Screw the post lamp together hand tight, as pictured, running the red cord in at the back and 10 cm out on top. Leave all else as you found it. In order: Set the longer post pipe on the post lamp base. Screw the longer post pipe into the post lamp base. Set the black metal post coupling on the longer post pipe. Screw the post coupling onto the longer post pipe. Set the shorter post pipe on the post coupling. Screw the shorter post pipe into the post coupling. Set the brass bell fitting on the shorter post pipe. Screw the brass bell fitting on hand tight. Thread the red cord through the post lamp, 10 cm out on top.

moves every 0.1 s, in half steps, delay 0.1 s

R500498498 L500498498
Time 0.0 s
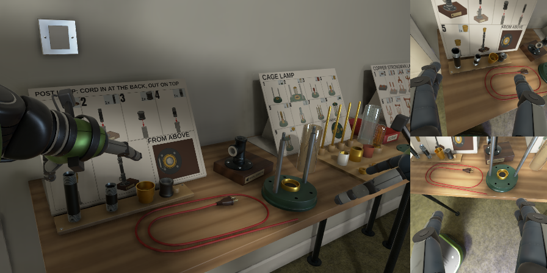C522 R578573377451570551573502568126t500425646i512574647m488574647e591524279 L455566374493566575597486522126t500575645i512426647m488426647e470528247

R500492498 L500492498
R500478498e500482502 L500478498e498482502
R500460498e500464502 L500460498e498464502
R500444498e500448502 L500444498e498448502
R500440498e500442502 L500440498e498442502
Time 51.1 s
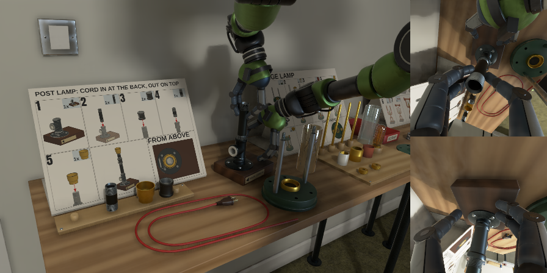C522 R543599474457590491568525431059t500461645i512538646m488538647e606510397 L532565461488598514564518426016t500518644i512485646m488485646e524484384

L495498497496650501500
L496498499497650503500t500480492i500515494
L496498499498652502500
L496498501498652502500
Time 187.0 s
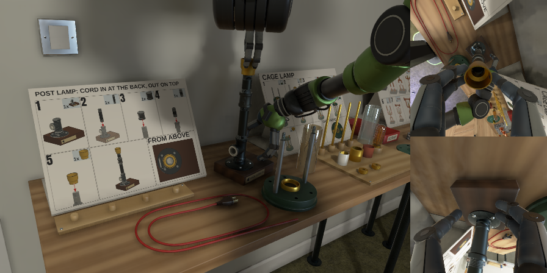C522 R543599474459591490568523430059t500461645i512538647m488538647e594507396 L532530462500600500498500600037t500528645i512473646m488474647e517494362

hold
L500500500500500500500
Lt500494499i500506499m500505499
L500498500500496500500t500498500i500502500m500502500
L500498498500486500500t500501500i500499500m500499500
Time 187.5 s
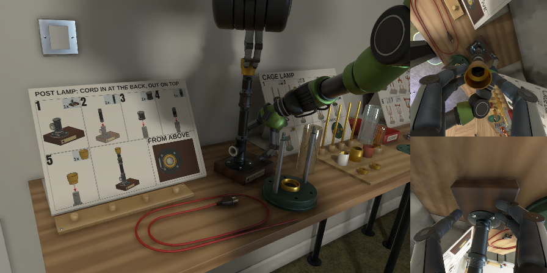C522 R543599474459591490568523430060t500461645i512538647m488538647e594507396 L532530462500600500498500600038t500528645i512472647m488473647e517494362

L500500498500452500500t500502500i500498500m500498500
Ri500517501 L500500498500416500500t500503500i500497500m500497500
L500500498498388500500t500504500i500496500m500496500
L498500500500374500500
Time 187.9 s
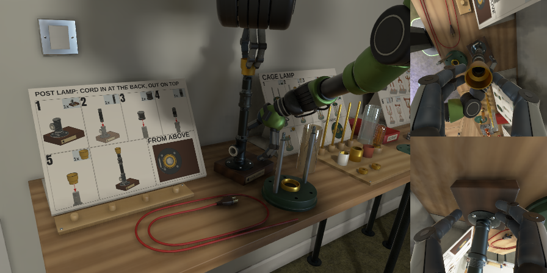C522 R543599474459591490568523430060t500461645i512538646m488538647e594507396 L532530462501600500472501596044t500532645i512470647m488471647e518493363

L500500500500368502500m500496500
L498498502500366502500m500498500
L500498502500366502500
L498498502501366504500
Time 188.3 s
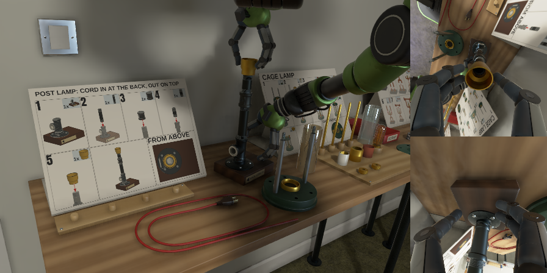C522 R543599474459591490568523430060t500461645i512538646m488538647e594507396 L532530462502600499416502555049t500534645i512467647m488467647e523486369

L498498500501366504500
L498496498501372504500
L495496497498406502500
L495496497498444502500
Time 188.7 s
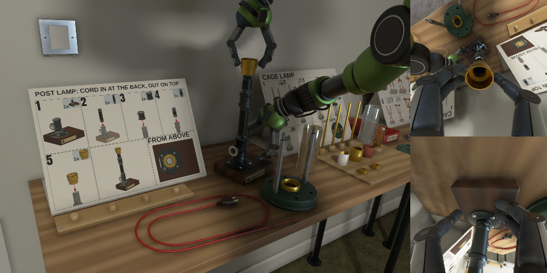C522 R543599474459591490568523430060t500461645i512538646m488538647e594507396 L532530462501600500401501488049t500534645i512467647m488467647e527471380

hold
hold
hold
hold
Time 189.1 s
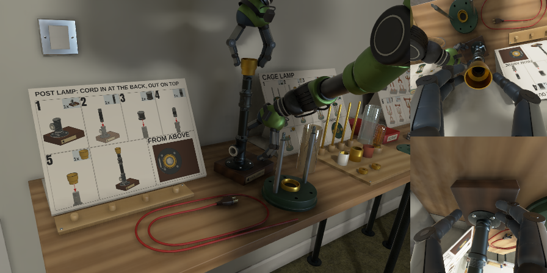C522 R543599474459591490568523430060t500461645i512538646m488538647e594507396 L531530462500600500404500471049t500534645i512467647m488467647e527463384

Ri500516502 L500500498500502500500t500496500i500504500m500505500
L500500498500504500500t500495500i500505500
Lt500495500i500505500m500506500
L500500498500504500500m500503499
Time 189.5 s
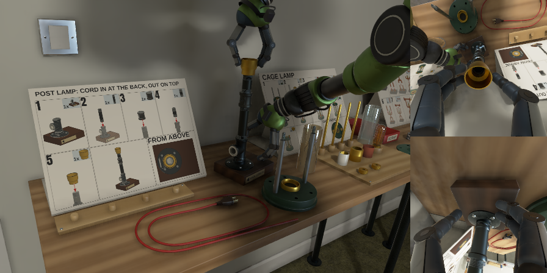C522 R543599474459591490568523430060t500461645i512538646m488538647e594507396 L531530462500600500404500472042t500530645i512471647m488471647e527463384

L500498500500504500500t500491497i500507498m500508498
L500500500500512498500t500484495i500511497m500512496
L500498500502540498500t500484495i500511497m500512497
L500498500502576498500t500484496i500511497m500513497
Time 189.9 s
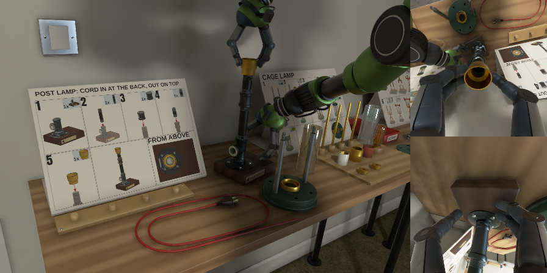C522 R543599474459591490568523430060t500461645i512538646m488538647e594507396 L532530462500600499403500476038t500528645i512473646m488473646e527464384

L500498498502606500500t500485496
L500498498502624502500m500512497
L500498498502634502500t500486496i500510497m500511497
L500498500502636502500t500487497i500509498
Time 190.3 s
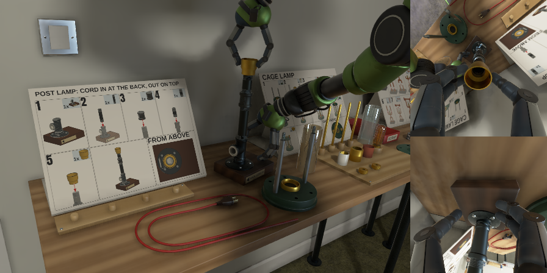C522 R543599474459591490568523430060t500461645i512538646m488538647e594507396 L532530462501600500404501529037t500528645i512474646m488473646e526478375

L500498500502638502500
L500498500502638502500
L500498500502638502500
L500498500502632500500
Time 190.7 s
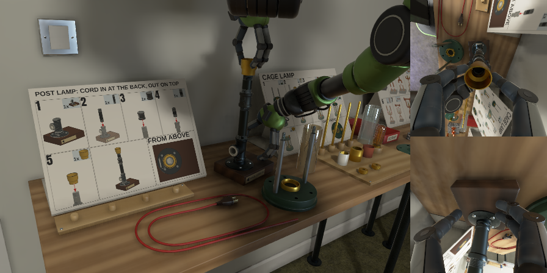C522 R543599474459591490568523430060t500461645i512538646m488538647e594507396 L532530462500600499449501586037t500528645i512474646m488473646e522489366

L500498500504596499500
L500498500504558499500t500488497i500508498m500510498
hold
hold
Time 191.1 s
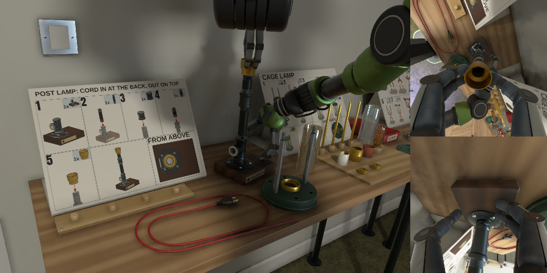C522 R543599474459591490568523430060t500461645i512538647m488538647e594507396 L532530462500600500496500600038t500528645i512474646m488473647e517494362

L500498500
hold
Lt500491498i500506499m500507498
L500498500500496500500t500497500i500502500m500502500
L500498500500486500500t500501500i500499500m500499500
L500498498500452500500t500502500i500498500m500498500
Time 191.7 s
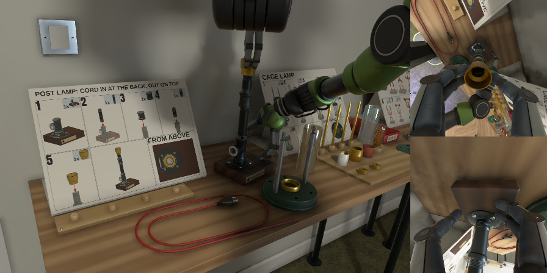C522 R543599474459591490568523430060t500461645i512538647m488538647e594507396 L532530462500600500498500600038t500529645i512473646m488473647e517494362

L500500498500416498500t500503500i500497500m500497500
L500500498500388500500t500503500i500496500m500497500
L500500500500374500500t500503500i500497500
L500500502500368502500
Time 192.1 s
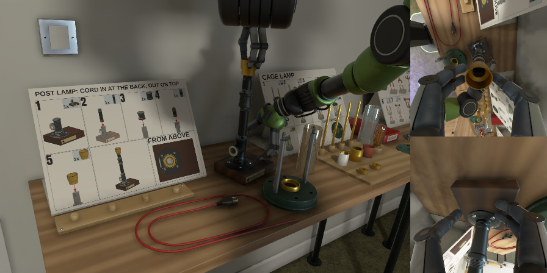C522 R543599474459591490568523430060t500461645i512538647m488538647e594507396 L532530462501600499464501593045t500532645i512470647m488470647e519492364

L498498502500366502500
L498498502500366502500i500499500m500498500
L498496500500366502500
L498496500500366502500i500499500
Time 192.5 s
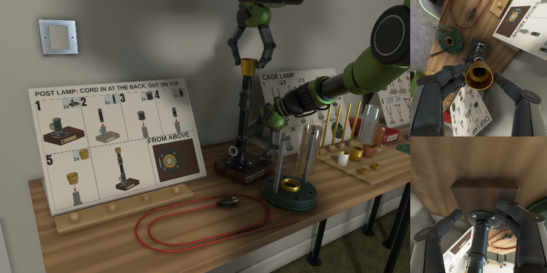C522 R543599474459591490568523430060t500461645i512538647m488538647e594507396 L532530462502600499412502547048t500534645i512469647m488468647e524483371

L498496498499372504500i500499500
L495496497499406504500
Ri500516501 L495496497498444502500
hold
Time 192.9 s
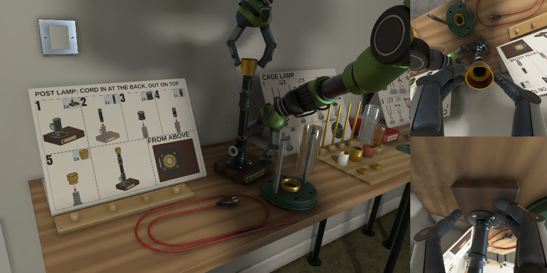C522 R543599474459591490568523430060t500461645i512538647m488538647e594507396 L532530462501600500402501482049t500534645i512468647m488467647e527467382

L498498498500492500500
hold
hold
Lt500496500i500504500m500505500
